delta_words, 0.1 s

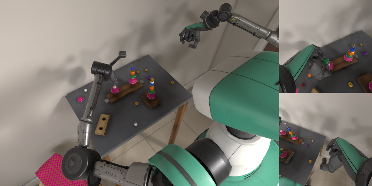R 224 632 751, -26 90 -34, -58 14 80, 17, tips 17 24 106, 17 69 108, 7 44 74, -10 40 66, -21 39 60. L -130 714 603, 32 94 9, 58 -12 -81, 13, tips 17 -27 107, 17 -65 108, 6 -44 68, -10 -42 60, -22 -41 55. Base. Camera 841, -1 81 59, 100 1 0

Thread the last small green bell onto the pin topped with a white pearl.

R right 0 close 1t500500500i499500500m500500500r500500500l500500500 L down 28 near 1 tipaway 0 close 3t500498499i500504499m500500500r500500500l500500500 B500500500
